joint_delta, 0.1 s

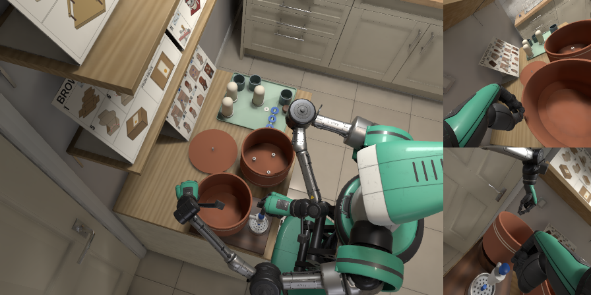R joints 97 10 -100 129 37 -108 115, 355 65 196, 34 -1 -94, 94 -1 34, 0, tips 21 44 80, 18 48 124, 6 44 74, -10 40 66, -23 38 60. L joints 72 22 -41 66 75 -86 -37, 606 97 236, 0 0 -100, -38 93 0, 0, tips 15 -42 124, 23 -50 125, 6 -51 125, -10 -41 60, -21 -41 54. Torso joints 307. Base. Camera 382 484 1556, 13 -42 -90, -96 -29 0

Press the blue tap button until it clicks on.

Rt500501500i499501500m500500500r500500500l500500500 L487502499504497510495500t501496499i499503499m500502499r500500499l500500500 B500500500
